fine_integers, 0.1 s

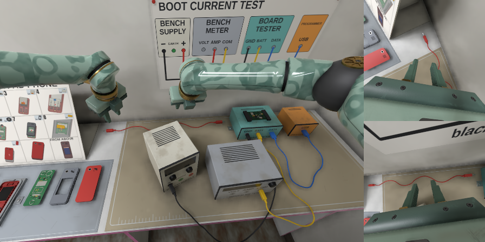R 618 -53 974, 49 10 -87, 13 -99 -4, 33. L 586 199 972, 23 18 -96, 78 -62 8, 33. Base. Head -5 46. Camera 146 -7 1377, 69 -6 -72, -9 -100 0
61793,-5344,97379,-29600,-1710,-7881,3275,58649,19941,97173,-27409,-13392,-4503,3273,0,0,0,-887,8014

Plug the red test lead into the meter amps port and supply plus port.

61842,-7672,96724,-29911,837,-7776,3275,59088,20987,96302,-26897,-14205,-4871,3573,-10,5,2,-909,8024
